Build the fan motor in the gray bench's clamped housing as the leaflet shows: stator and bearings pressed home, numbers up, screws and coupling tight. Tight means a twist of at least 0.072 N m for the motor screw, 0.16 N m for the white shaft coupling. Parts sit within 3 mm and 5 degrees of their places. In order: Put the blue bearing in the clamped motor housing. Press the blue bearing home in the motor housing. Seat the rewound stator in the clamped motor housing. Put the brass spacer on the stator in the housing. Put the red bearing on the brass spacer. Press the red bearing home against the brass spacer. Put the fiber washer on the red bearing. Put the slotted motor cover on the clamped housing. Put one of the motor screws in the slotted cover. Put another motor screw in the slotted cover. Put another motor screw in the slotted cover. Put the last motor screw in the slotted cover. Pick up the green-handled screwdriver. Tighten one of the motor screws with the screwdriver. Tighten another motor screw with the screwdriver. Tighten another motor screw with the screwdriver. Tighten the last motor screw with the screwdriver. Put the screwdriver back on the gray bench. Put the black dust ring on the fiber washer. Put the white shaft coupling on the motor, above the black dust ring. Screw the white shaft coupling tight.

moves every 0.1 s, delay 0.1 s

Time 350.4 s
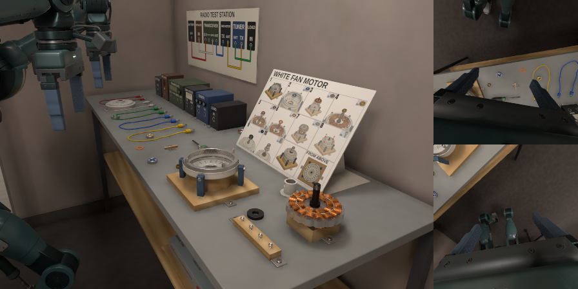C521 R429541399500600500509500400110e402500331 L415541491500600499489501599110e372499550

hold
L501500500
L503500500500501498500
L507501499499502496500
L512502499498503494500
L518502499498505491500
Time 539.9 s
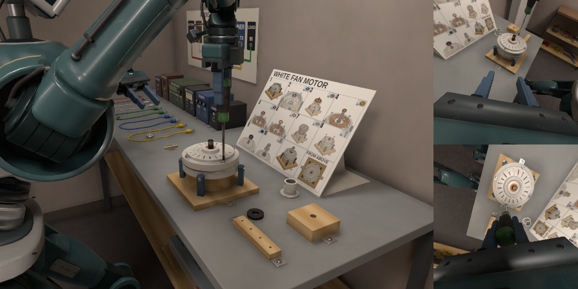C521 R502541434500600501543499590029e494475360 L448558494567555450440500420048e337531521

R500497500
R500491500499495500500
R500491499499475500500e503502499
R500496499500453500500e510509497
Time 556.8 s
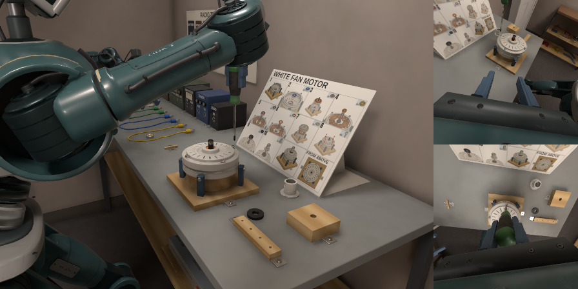C521 R511537459500600500574500433029e507502387 L448558494567555450440500420048e337531521

R497506497
R498507497500499500500
R499506499
R499506500
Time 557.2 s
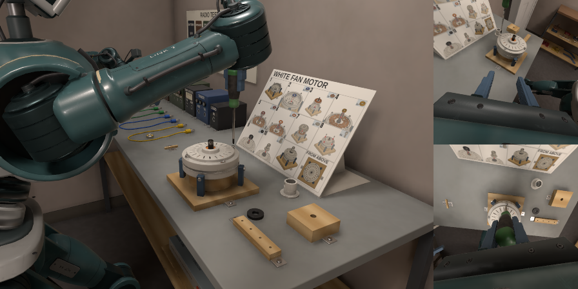C521 R510540458500600500575500434029e508504385 L448558494567555450440500420048e337531521

R500506500500504500500
R501504499500525500500
R501502499501546500500
R501502499500557501500
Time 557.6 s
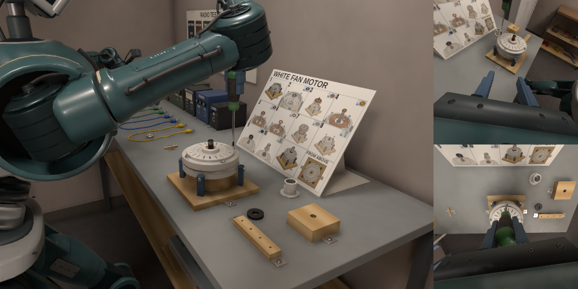C521 R510541458500600500549500413029e508503385 L448558494567555450440500420048e337531521

R501502499500560501500e497492497
R500502499500561501500
R499502498500560500500
R499502499500559500500
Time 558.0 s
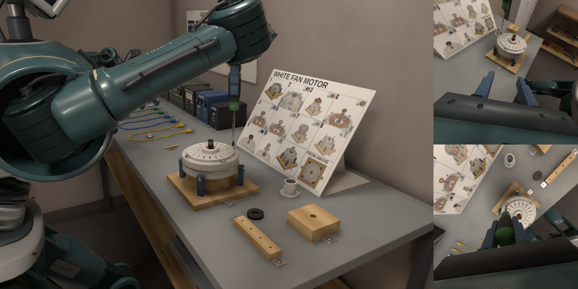C521 R510541457500600500463500407029e507500384 L448558494567555450440500420048e337531521

R499502499500560501500
R499502499500560501500e497491496
R499502499501560501500
R498502499500561501500
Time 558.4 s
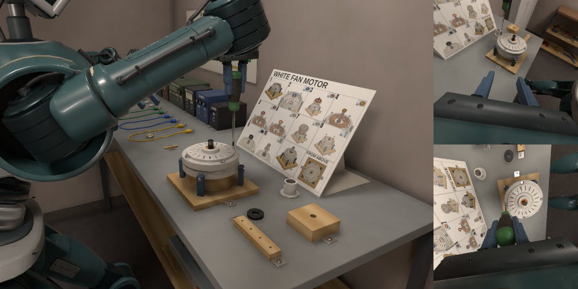C521 R510541457500600501405500469029e506496382 L448558494567555450440501420048e337531521

R498502500500560501500e494489498
R498502500500559500500
R498502500500560500500
R498503500500561501500
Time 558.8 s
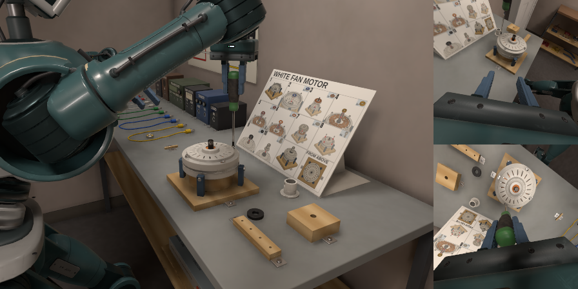C521 R509541457500600501415500553029e503492382 L448558494567555450440500420048e337531521

R499503501500560501500
R499503501499559501500e491488503
R499503501499560501500
R499503501499560500500
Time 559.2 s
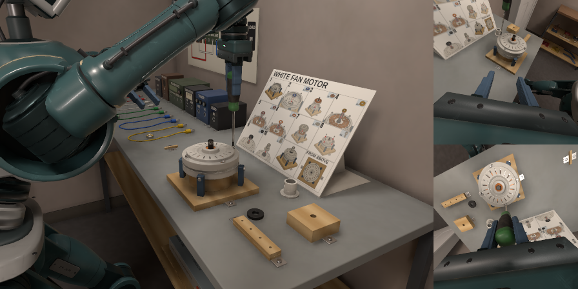C521 R509541457500600501487499599029e500487382 L448558494567555450440501420048e337531521

R499503501499560500500
R500503501499560501500
R501503501499557501500
R500503500499536501500
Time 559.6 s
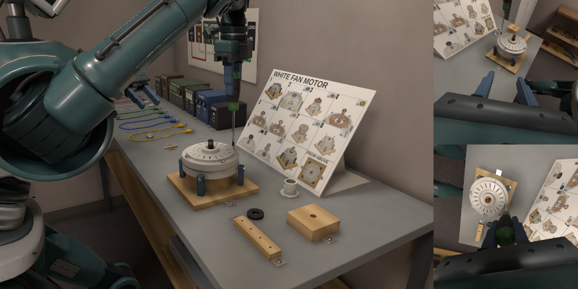C521 R509541458500600501567499574029e496482384 L448558494567555450440500420048e337531521

R500503500499514500500
hold
hold
R500497499
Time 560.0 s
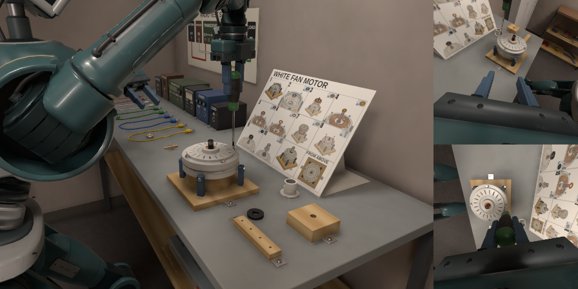C521 R509541458500600501576499565029e495482384 L448558494567555450440500420048e337531521

R500492499499495500500
R500491498500475500500e501500499
R499496499500454500500e506505497
R499500499500443500500e510510497
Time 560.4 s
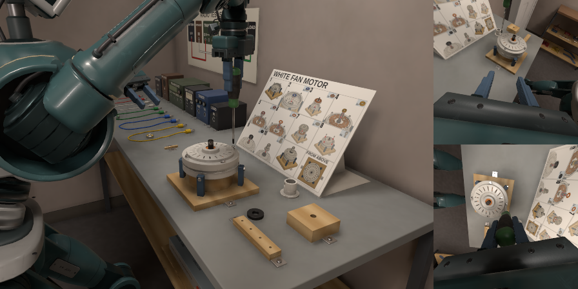C521 R509538458500600501549500587029e496482383 L448558494567555450440500420048e337531521

R500500499500440500500
R500500499500440500500
R500500499500441500500
R501501499500441500500
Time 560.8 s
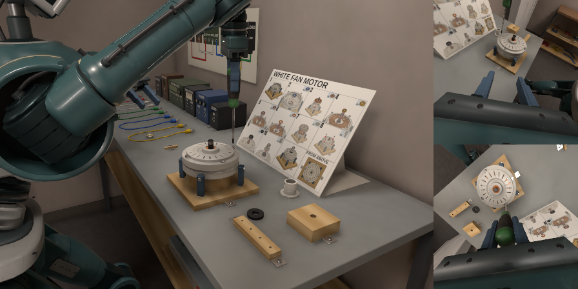C521 R509539457500600500463500593029e501488383 L448558494567555450440500420048e337531521

R502500499500441500500
R501500499500440500500e506509499
R501500500500441500500
R501500500500440499500
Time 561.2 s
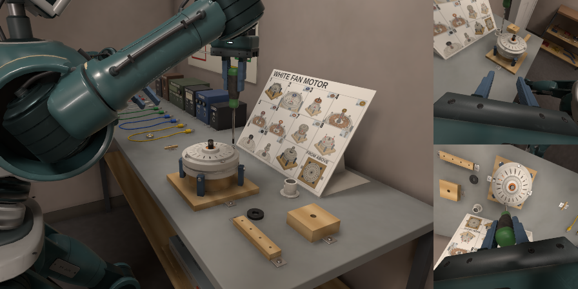C521 R510539457500600500405500531029e504492382 L448558494567555450440500420048e337531521

R502501501501440499500
R501501501500441500500
R501500501500441500500e503508502
R501500501500440500500
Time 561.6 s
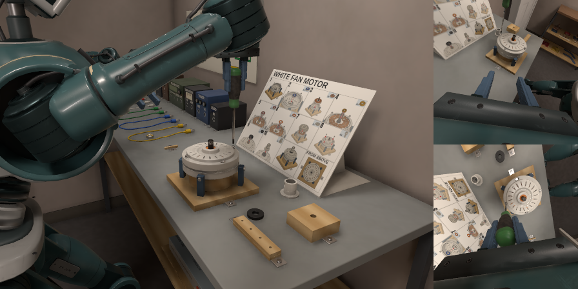C521 R510539457500600501415500447029e506497383 L448558494567555450440500420048e337531521

R501500501500440499500
R500501501500441499500
R500501502499440500500
R500500502499441500500
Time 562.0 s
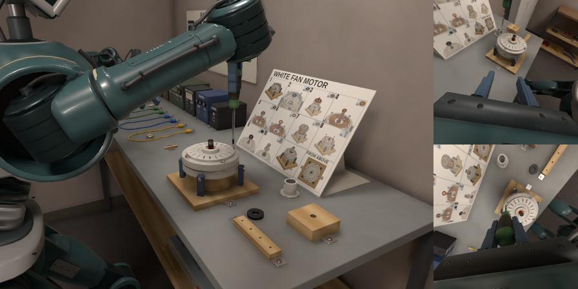C521 R510540457500600500487500401029e507501384 L448558494567555450440500420048e337531521

R499500501500441500500e502505502
R499501501500440499500
R499501501500444499500
R499504501500465500500
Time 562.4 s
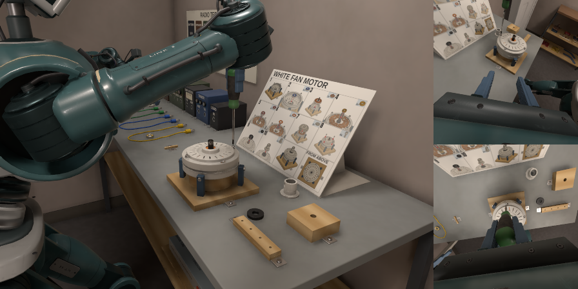C521 R510540458500600500567500426029e508504385 L448558494567555450440500420048e337531521

R499506500500491500500
R501504499500522500500
R501502500500546501500
R501501499500558501500e498492497
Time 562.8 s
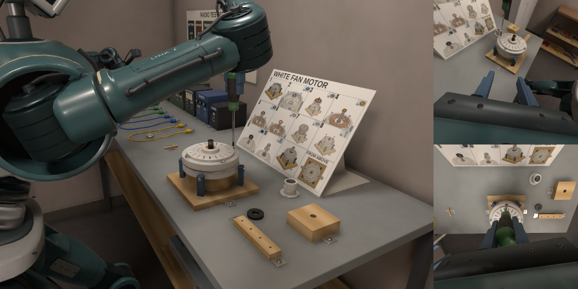C521 R510541458500600500548500412029e508504385 L448558494567555450440500420048e337531521

R500501499500560500500
R500501498500559500500
R500501499500559501500
R500502498501559501500
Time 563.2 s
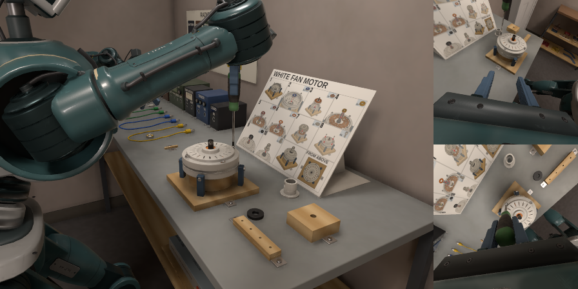C521 R510541457500600500463500407029e507501384 L448558494567555450440500420048e337531521

R499502499500560501500e496490496
R499502499500560501500
R498502500500560501500
R498502499500560500500
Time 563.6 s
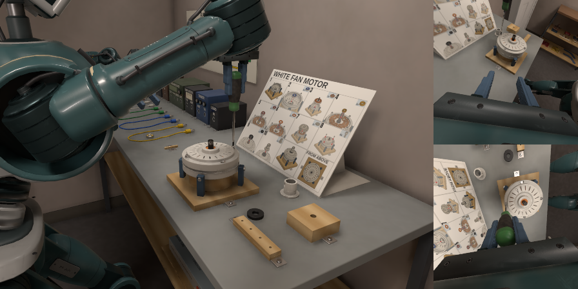C521 R510541457500600500405500470029e506497382 L448558494567555450440500420048e337531521

R498502500500559501500
R498502500500559501500
R498502500500559501500e493488500
R498502501500560501500
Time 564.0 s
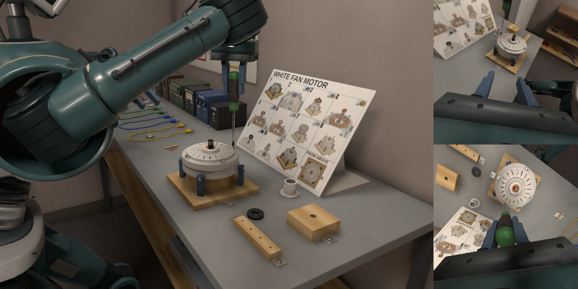C521 R509541457500600501415500553029e504492382 L448558494567555450440500420048e337531521

R498502501500560501500
R499502501499559501500
R499503501499560501500
R499503501499560500500
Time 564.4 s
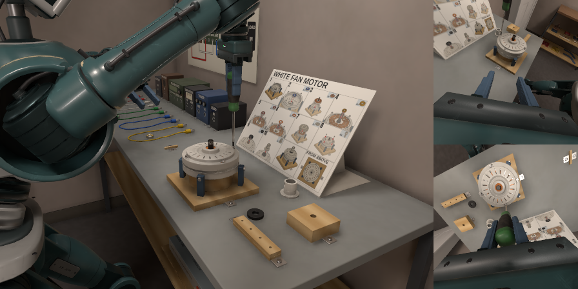C521 R509541457500600501488499599029e501488382 L448558494567555450440500420048e337531521

R499503501499559500500e489487504
R500503501499560501500
R500503501499556501500
R500503501499535500500
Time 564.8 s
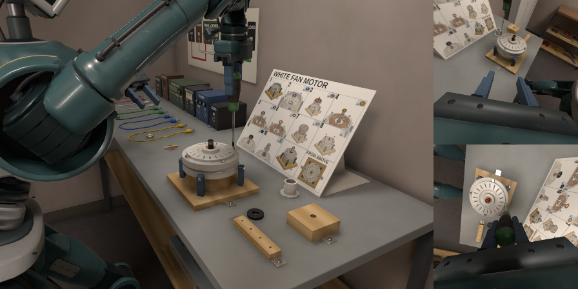C521 R509541458500600501568499574029e496483384 L448558494567555450440500420048e337531521

R500503500499513500500
hold
hold
R500497499
